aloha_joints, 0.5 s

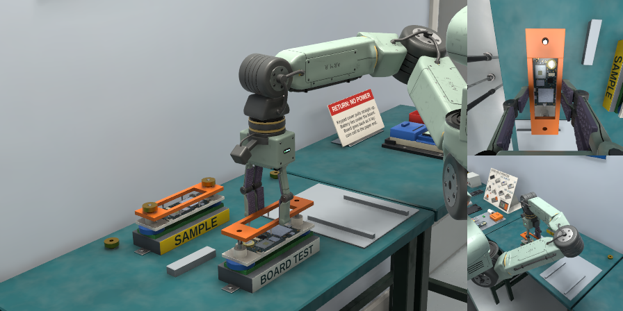R joints 46 111 -74 126 -64 91 -10, 558 138 111, 0 0 -100, 100 6 0, 55. Torso joints 584. Base. Camera -220 976 616, 68 -66 -33, -71 -71 -4
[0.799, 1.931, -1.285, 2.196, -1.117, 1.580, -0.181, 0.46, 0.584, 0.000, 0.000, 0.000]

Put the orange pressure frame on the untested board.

[0.800, 1.925, -1.297, 2.204, -1.131, 1.571, -0.179, 0.39, 0.584, 0.000, 0.000, 0.000]
